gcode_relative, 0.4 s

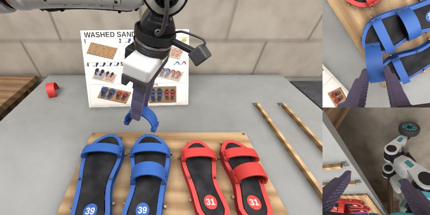R 210 -549 102, 7 61 -79, -99 11 0, 103. L 419 153 171, 3 25 -97, -100 6 -1, 31. Base. Camera 151 22 436, 72 20 -66, 26 -96 0

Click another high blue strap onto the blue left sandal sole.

T2 G91 G1 X-87.8 Y47.8 Z-17.0 A0.3 B0.0 C10.4 S21.3
